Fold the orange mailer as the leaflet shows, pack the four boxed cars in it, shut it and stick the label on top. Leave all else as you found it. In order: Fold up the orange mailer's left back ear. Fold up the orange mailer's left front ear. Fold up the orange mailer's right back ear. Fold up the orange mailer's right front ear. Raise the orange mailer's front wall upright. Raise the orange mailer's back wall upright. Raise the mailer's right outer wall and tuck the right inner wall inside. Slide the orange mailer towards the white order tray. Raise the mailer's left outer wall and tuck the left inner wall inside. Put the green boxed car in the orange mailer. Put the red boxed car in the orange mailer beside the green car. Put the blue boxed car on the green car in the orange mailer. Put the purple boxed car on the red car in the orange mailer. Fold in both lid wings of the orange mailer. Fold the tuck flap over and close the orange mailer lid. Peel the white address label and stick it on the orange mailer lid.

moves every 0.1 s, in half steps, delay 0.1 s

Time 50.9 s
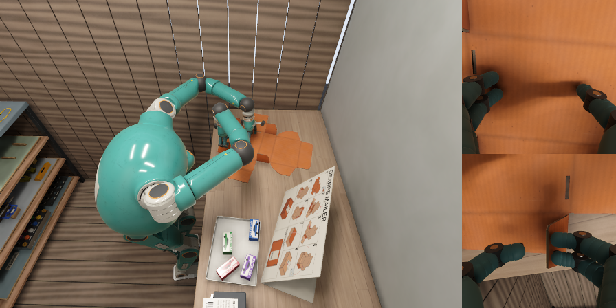C548 R495741482515599508474512404025t500477630i512519630m488519631e511673409 L530749500515599500474504403091t500555646i512445646m488448647e462689544

R491512477482502474500t500504500i500495500m500495500 Lt500502499
R490514475482502474500t500504500i500495500m500495500
R490514475482504474500t500504500i500495500m500495500 Lm500502501
R491514477482504474500t500504499i500495500m500495500 Lt500503500m500501502
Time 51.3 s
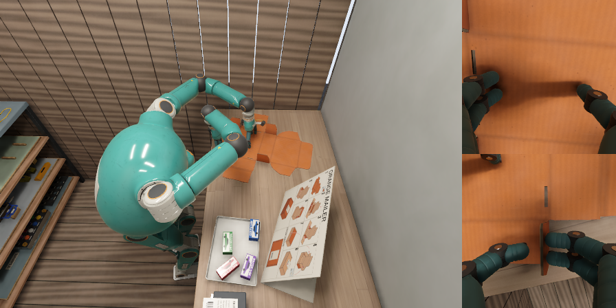C548 R494744476535594494474504404014t500482630i512513631m488514631e505670415 L530749500515599500475504403091t500555645i512445646m488447646e462689544

R494512482487502481500t500504499i500495500m500495500
R498506493494500492500t500504500i500495500m500495500
R504500501t500504500i500495500m500495500 Lm500500501
R512496505t500504500i500496500m500495500 Lt500503500
